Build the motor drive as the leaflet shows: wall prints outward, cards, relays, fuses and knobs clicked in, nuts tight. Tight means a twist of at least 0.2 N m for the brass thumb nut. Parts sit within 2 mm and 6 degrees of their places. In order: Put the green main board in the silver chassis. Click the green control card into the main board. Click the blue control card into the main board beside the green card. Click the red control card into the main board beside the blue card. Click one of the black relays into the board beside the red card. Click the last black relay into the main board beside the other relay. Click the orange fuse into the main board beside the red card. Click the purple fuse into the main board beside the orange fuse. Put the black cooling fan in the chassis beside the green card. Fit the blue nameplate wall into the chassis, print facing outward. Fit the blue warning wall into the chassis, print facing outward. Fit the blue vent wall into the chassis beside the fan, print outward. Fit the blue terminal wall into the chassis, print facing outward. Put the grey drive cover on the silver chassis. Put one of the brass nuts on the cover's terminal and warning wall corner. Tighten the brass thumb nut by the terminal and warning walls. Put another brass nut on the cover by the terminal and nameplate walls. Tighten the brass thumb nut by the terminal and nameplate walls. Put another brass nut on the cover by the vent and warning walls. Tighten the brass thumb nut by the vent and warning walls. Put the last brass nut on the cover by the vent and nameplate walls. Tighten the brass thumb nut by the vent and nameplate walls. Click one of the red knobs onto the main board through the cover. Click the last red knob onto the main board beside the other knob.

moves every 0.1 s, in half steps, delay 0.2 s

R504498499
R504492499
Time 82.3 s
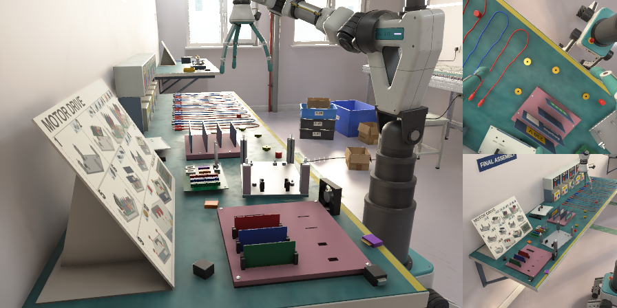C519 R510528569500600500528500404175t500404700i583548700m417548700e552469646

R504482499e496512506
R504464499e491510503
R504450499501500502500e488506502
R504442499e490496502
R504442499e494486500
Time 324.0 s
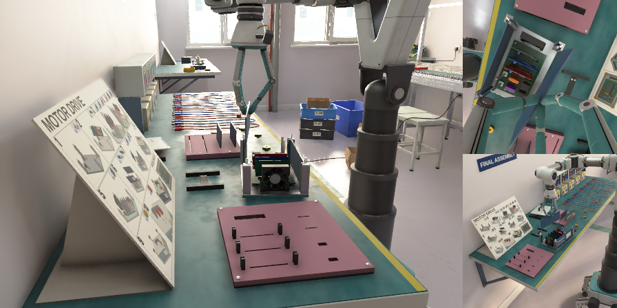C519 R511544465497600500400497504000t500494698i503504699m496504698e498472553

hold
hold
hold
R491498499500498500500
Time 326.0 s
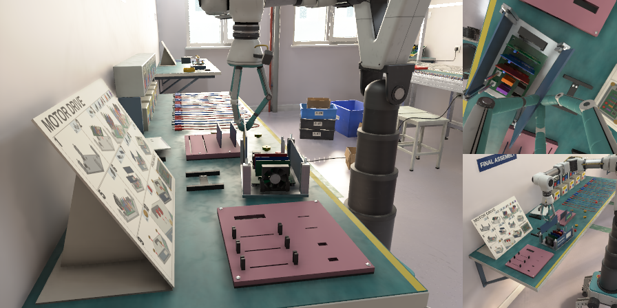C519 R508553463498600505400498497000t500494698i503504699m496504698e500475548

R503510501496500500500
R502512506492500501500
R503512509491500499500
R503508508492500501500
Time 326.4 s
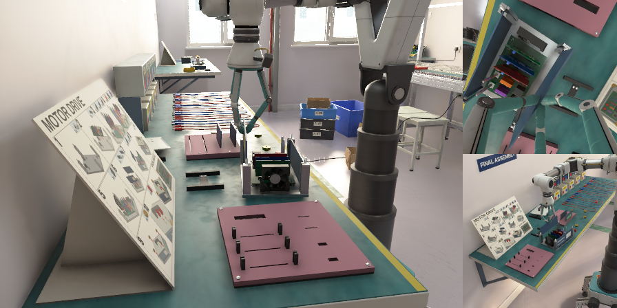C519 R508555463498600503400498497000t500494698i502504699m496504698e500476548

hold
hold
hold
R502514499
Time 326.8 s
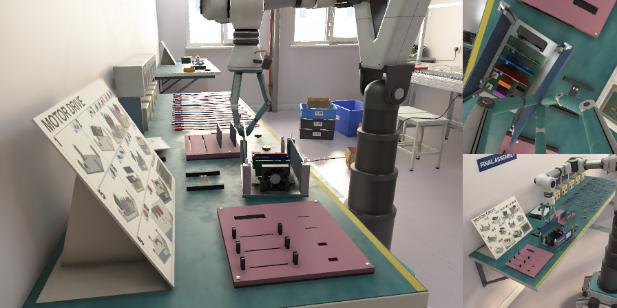C519 R508556464498600499400498497000t500494698i503504699m496504698e499478553

R502534499
R502554499
R502560499
R502552499500500500500
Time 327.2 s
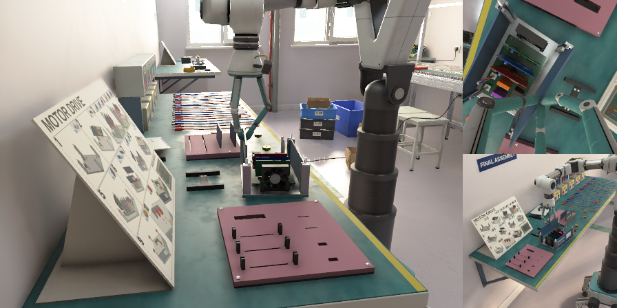C519 R508560464498600499400498497000t500494698i503504699m496504698e499479553

R503540501
R502522499
hold
hold
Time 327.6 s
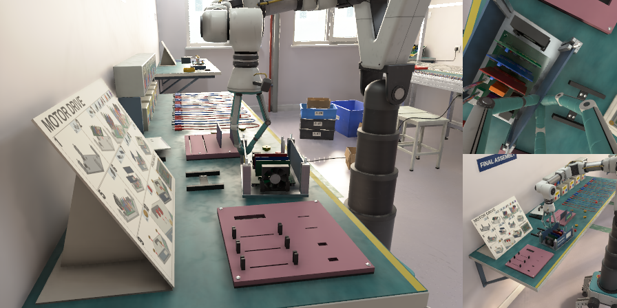C519 R508569464498600499400498497000t500494698i503504699m496504698e500484552

hold
Rt500515494i481488490m519488491
Rt500500501i500500501m500500501
Rt500499500i501500500m499500500
R502498499t500499500i501501500m499501500
Rt500499499i501500499m499500499
R501498497t500498499i502501499m498501499
Rt500493500i508503500m495502500
R501496497t500491501i509503500m494502501
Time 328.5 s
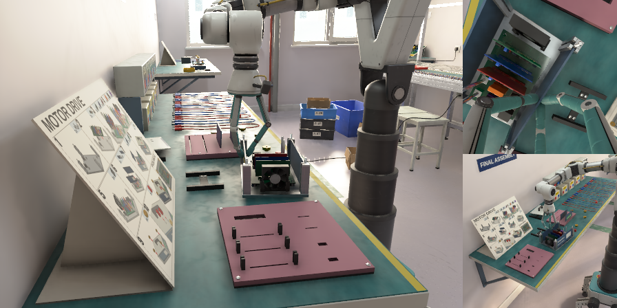C519 R508570464498600499400498497004t500491698i505505699m493505698e500485552

Rt500494501m495502501
Rt500499501m497501501
hold
hold
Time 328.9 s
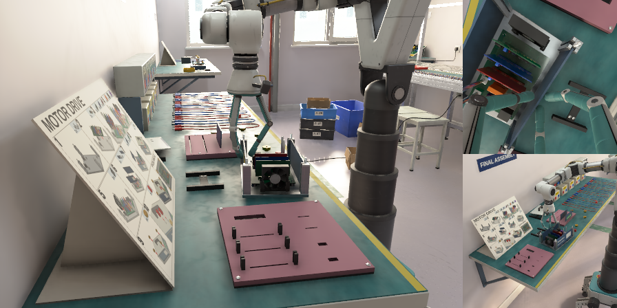C519 R508569464498600499400498497019t500483699i513508699m488507699e500485552

Rm499500500
R502496499t500498500i502501500m497501500
R502482499
R503466501
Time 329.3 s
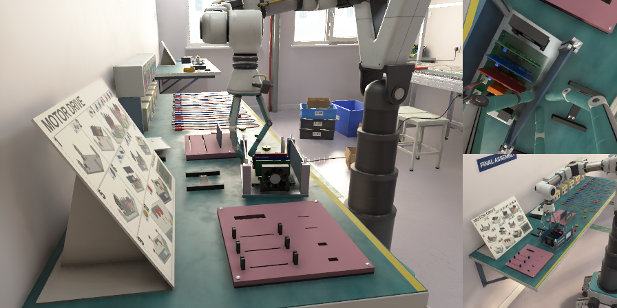C519 R508569464498600499400498497020t500484699i514509699m486508699e500485552

R501452508
R498446518500498500500
R493454532
R491466544
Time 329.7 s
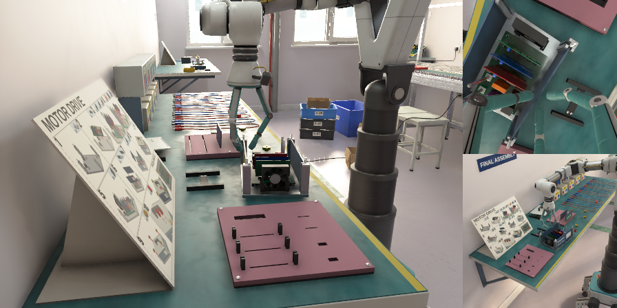C519 R508564465498600499400498497024t500482699i516510699m484509699e500482553

R488478554502498499500
R488484560503496501500
R484490568
R482492577501496502500
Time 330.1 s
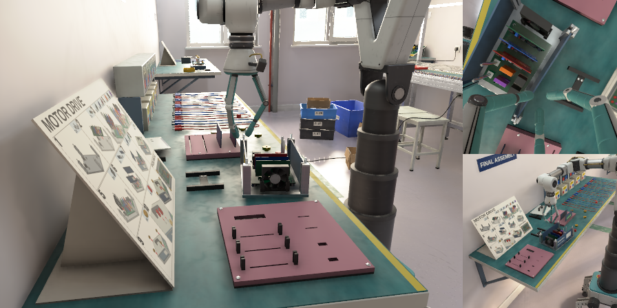C519 R506558473498600499400498496024t500482699i516510699m484509699e498479560

R478492596500496500500
R472492615500494500500
R469490629501494502500
R466490634503494501500
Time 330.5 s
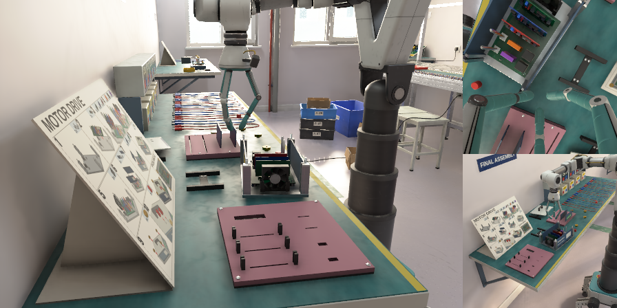C519 R502557487497600499400497493024t500482699i516510699m484509699e498477574

R471490624503494501500
R474492610503494501500
R478494591e533488584
R482496577503496501500e531488572
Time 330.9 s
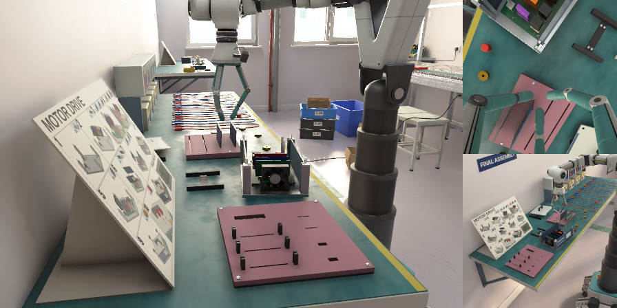C519 R496556510497600499401497489024t500482699i516510699m484509699e503475596

R482500568e530490565
R484506566501496502500
R485518563
R489528557
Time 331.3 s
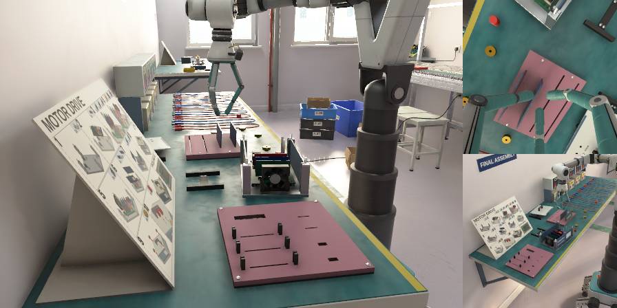C519 R492556524496600499401496487024t500482699i516510699m484509699e508473610

R493536539502498499500
R497536520
R500524506
hold
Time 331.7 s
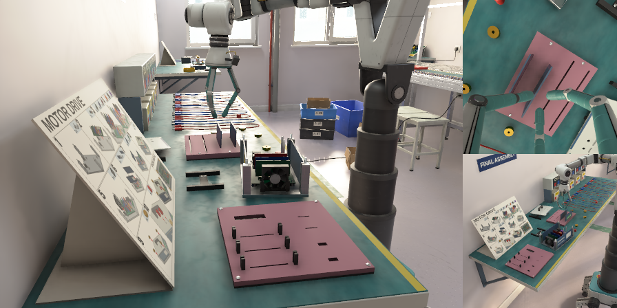C519 R490561533496600499401496486024t500482699i516510699m484509699e513474618

hold
hold
R502514499499500503500
R502528499
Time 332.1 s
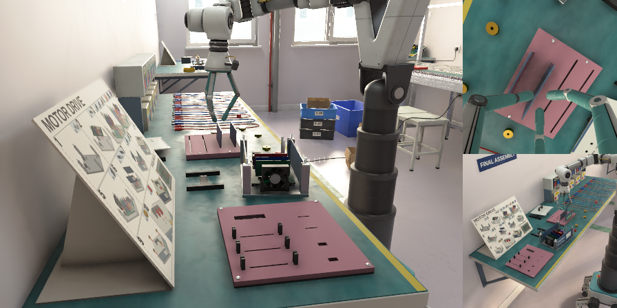C519 R489563534496600500401496485024t500482699i516510699m484509699e513475618

R504536499
R504534499
R503522497
hold
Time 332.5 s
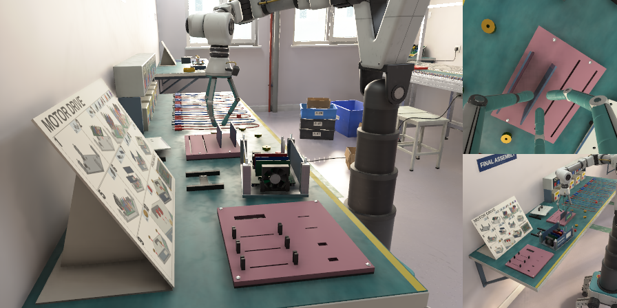C519 R489568534495600499401495485024t500482699i516510699m484509699e514477618

R502502499
hold
hold
R506498498t500502500i499499500m502499500
R508498499t500505500i497498500m504498500
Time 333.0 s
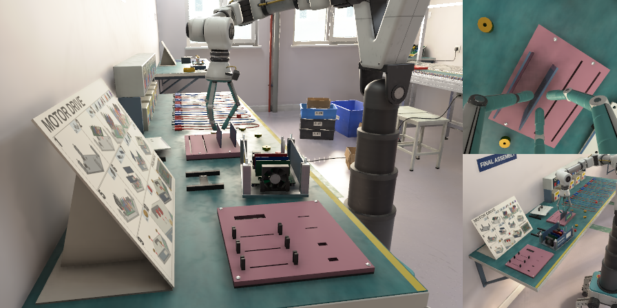C519 R489570533495600499401495485024t500482699i516510699m484509699e513478618

hold
Rt500505500i497498500m504498500
Rt500505500i497498500m504498500
Rt500505500i497498500m504498500
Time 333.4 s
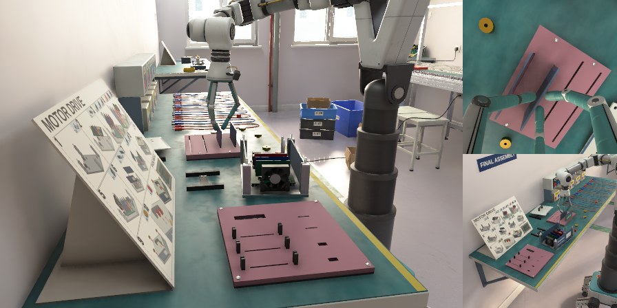C519 R490570534495600499401495485016t500486699i513508699m487507699e514478618

Rt500505500i497498500m504498500
Rt500505500i497498500m504498500
Rt500499500i497498500m500499500
Rt500499500i496498501m499500500
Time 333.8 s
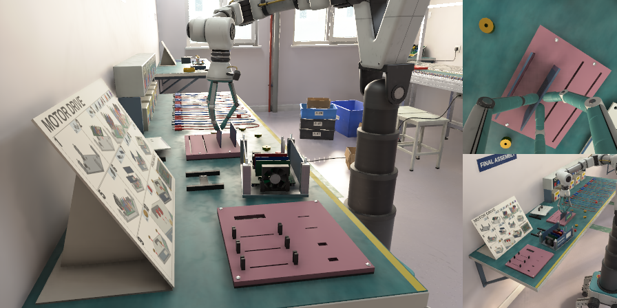C519 R490570534495600499401495485007t500492700i510506699m491505700e514478618

Ri496497500
Ri496497500
Rt500502499i498498499m502499499
Rt500514495i485491493m516491493
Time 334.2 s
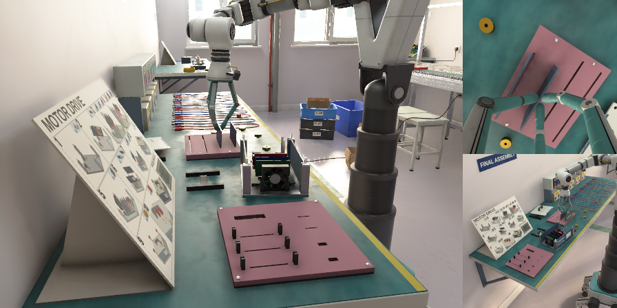C519 R490570534495600499401495485006t500490700i507504700m491505700e514478618

Rt500526488i471483483m530482484
Rt500533484i463477476m536478478
Rt500531485m535478478
Ri464477476
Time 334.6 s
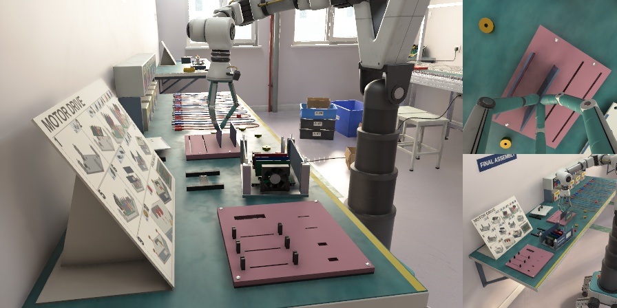C519 R490570534495600499401495485000t500494698i504504699m496504698e514478618

Rt500529486
R502494499
R504478499i464477477
R504458499
R504438494500502500500
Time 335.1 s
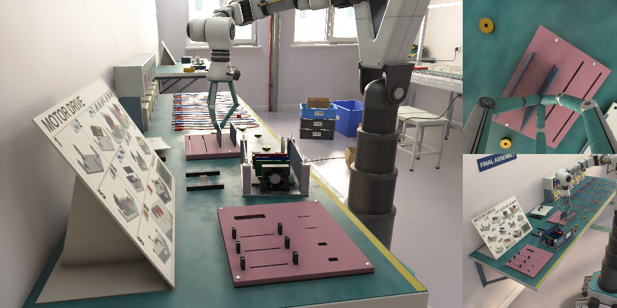C519 R490570534495600499401495485000t500494698i503504698m496504698e514478618

R507428489500506500500
R513430476500516500500
R520440463499528498500e484474478
R526450448499538498500e476482464
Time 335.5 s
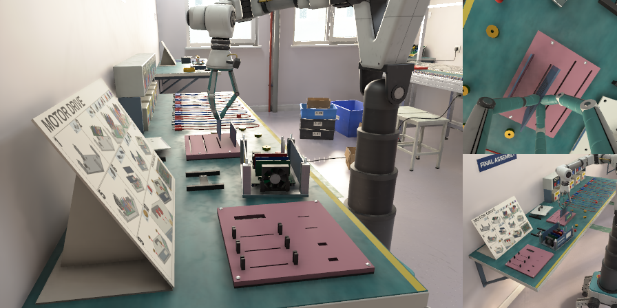C519 R490560533495600499401495488000t500494698i503504698m496504698e514475619

R528458438499544498500
R533464433499548498500
R536464423499556498500
R544458405499568498500
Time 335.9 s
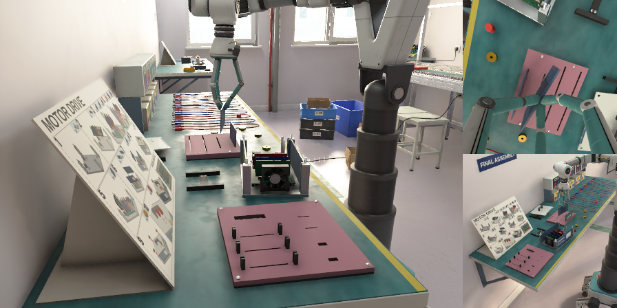C519 R494552524496600500401496510000t500494698i503504698m496504698e510472613

R551452390499580498500
R552452387499582498500
R550456398499576498500
R539466422498560501500
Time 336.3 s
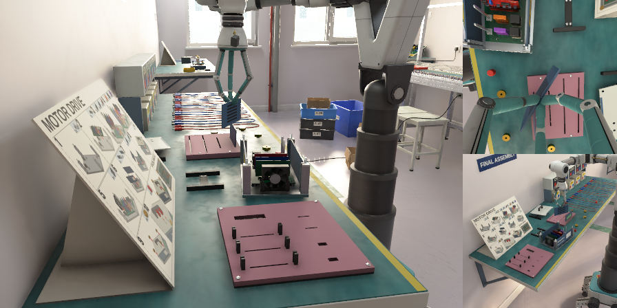C519 R502545508497600501413497549000t500494698i503504698m496504698e503471598

R529474445498542501500
R517484470498524501500
hold
hold
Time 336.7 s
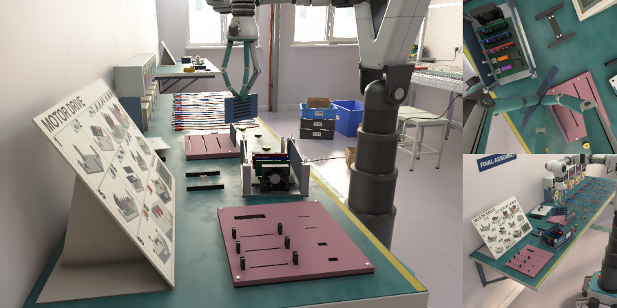C519 R508540495498600501434497575000t500494698i503504698m496504698e499470582

hold
hold
hold
R503498497 B501509500
B503524500
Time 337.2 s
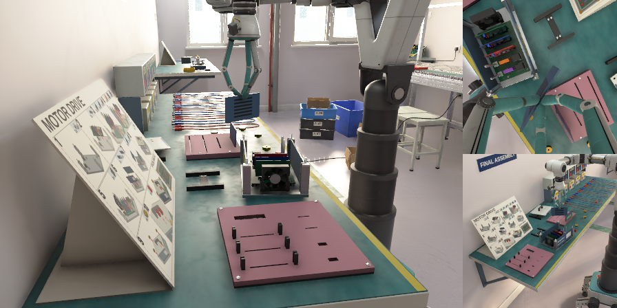C519 R508539494498600501436498577000t500494698i503504698m496504698e499469581

B506540500
B507550500
B507553500
B507547500
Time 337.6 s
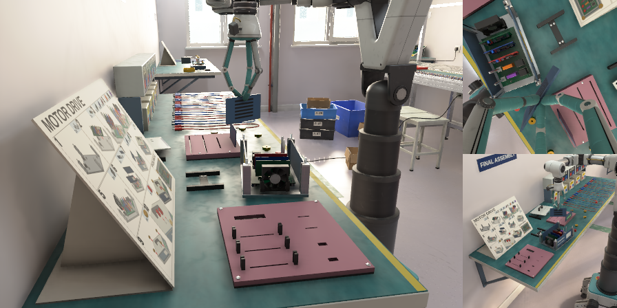C519 R509539487498600500436499577000t500494698i503504698m496504698e499469570

R502498506 B505535501
B503518501
hold
hold
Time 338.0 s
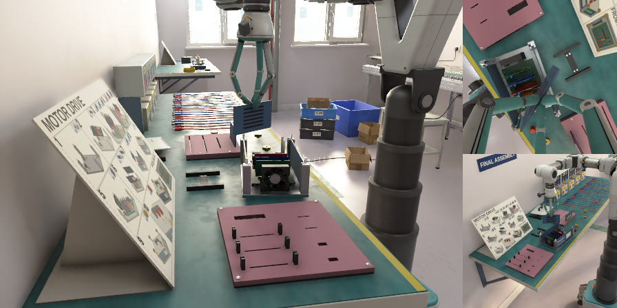C519 R514539461497600502436497577000t500494698i503504698m496504698e503469550

hold
hold
R505498490502500499500
hold
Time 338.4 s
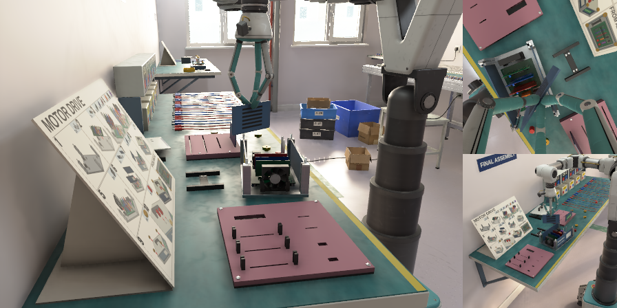C519 R512539465498600501436498577000t500494698i503504698m496504698e503470553

hold
R504496494
hold
hold
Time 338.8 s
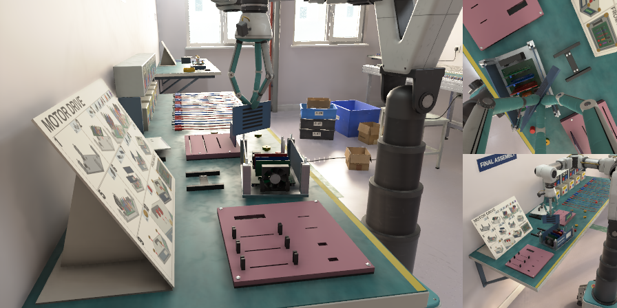C519 R513539463498600501436498577000t500494698i503504698m496504698e503469550

hold
hold
R509498484500510500500
R518496468500524500500
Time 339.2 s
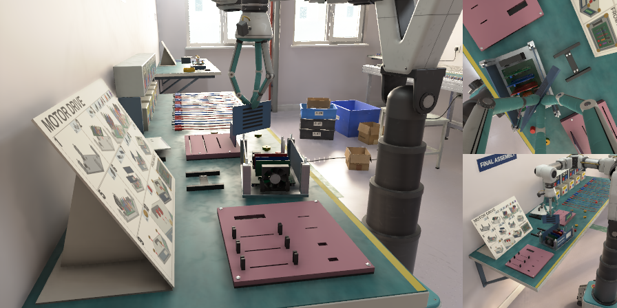C519 R513539463498600501436498577000t500494698i503504698m496504698e503469550

R527496445500538500500
R533494433500548500500
R535496427500550500500
R534498430500550500500
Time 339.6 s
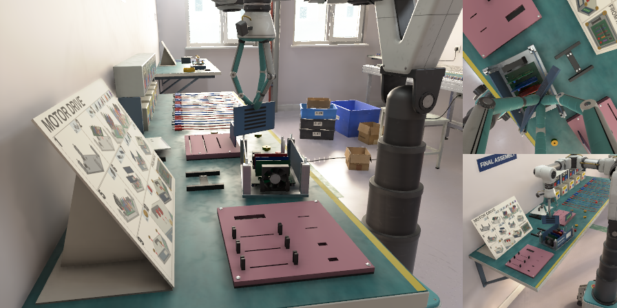C519 R515539459499600501446498584000t500494698i503504698m496504698e502470545

R533502434500550500500
R532508437500548500500
R531518440500544500500
R527528445500538500500
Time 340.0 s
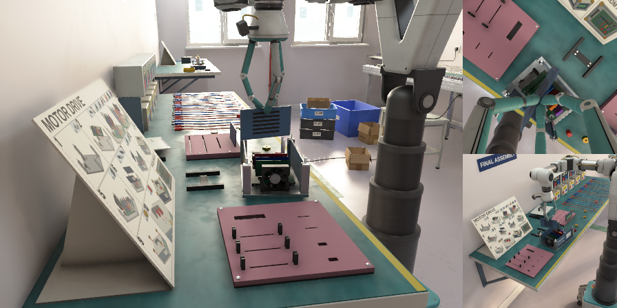C519 R520539447499600502473498596000t500494698i503504698m496504698e502470532

R520536463500528500500
R511536479
R506524493
hold
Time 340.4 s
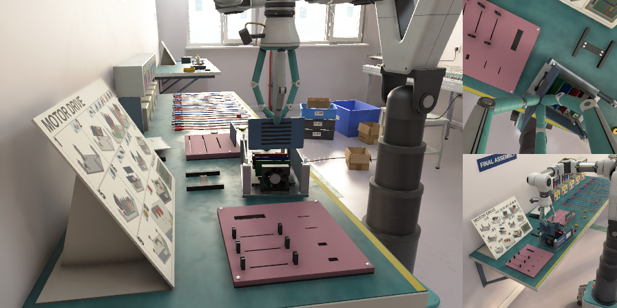C519 R525544438500600503497497600000t500494698i503504698m496504698e503473522

hold
hold
hold
hold
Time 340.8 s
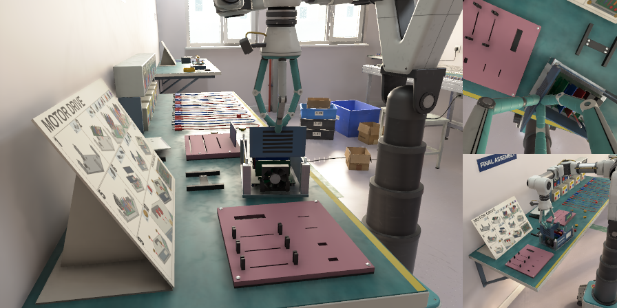C519 R525547437500600503499497600000t500494698i503504698m496504698e503475521

R503498497
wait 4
R500496506497500499500
R497496516495500498500
R495502517496500495500
